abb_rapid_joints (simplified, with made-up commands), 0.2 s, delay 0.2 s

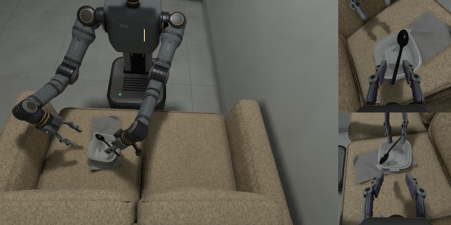R joints 47 21 70 58 -110 -70, 616 -235 124, 11 62 -78, 98 -18 0, 58. L joints 64 -16 36 27 -93 -104, 648 -75 89, -3 -58 -82, -86 44 -27, 42. Torso joints 261. Camera 1029 100 1033, -52 9 -85, 2 100 9
T_ROB_R: MoveAbsJ [47.0,21.1,69.5,57.9,-109.8,-70.4], v10, fine, tool0;
T_ROB_R: g_MoveTo 58.2;
T_ROB_L: MoveAbsJ [63.7,-16.1,35.9,27.5,-92.6,-104.3], v10, fine, tool0;
T_ROB_L: g_MoveTo 42.3;
Set_torso [261.1];

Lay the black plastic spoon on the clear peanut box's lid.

T_ROB_L: MoveAbsJ [62.6,-15.4,40.4,27.8,-96.0,-103.2], v100, fine, tool0;
T_ROB_L: g_MoveTo 42.0;
